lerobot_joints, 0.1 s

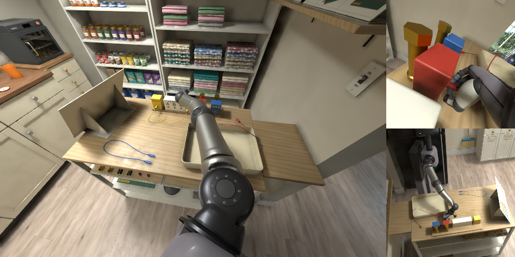R joints 80 57 64 30 77 84 -30, 394 -651 884, 11 -38 -92, -96 -28 0, 0, tips 11 31 88, 15 48 93, 5 38 53, -8 36 47. Torso joints 801. Base. Head -58 49. Camera 91 -67 1472, 34 -56 -75, -85 -52 0
{"j1.pos": 80.4, "j2.pos": 56.8, "j3.pos": 63.5, "j4.pos": 29.5, "j5.pos": 77.2, "j6.pos": 84.0, "j7.pos": -29.9, "grip.pos": 0, "thumb_x.pos": 10.9, "thumb_y.pos": 30.9, "thumb_z.pos": 88.2, "index_x.pos": 15.1, "index_y.pos": 48.1, "index_z.pos": 92.9, "middle_x.pos": 5.5, "middle_y.pos": 38.2, "middle_z.pos": 52.6, "ring_x.pos": -8.2, "ring_y.pos": 36.0, "ring_z.pos": 46.8, "t1.pos": 801.5, "forward.pos": 0.0, "left.pos": 0.0, "turn_left.pos": 0.0, "pan.pos": -58.4, "tilt.pos": 48.8}

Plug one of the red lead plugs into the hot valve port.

{"j1.pos": 83.6, "j2.pos": 60.9, "j3.pos": 62.6, "j4.pos": 38.2, "j5.pos": 75.0, "j6.pos": 85.6, "j7.pos": -26.1, "grip.pos": 0, "thumb_x.pos": 17.7, "thumb_y.pos": 47.7, "thumb_z.pos": 79.0, "index_x.pos": 20.2, "index_y.pos": 27.3, "index_z.pos": 77.5, "middle_x.pos": 5.5, "middle_y.pos": 38.0, "middle_z.pos": 52.9, "ring_x.pos": -8.2, "ring_y.pos": 36.0, "ring_z.pos": 46.9, "t1.pos": 801.5, "forward.pos": -0.1, "left.pos": -0.1, "turn_left.pos": 0.0, "pan.pos": -58.4, "tilt.pos": 48.8}
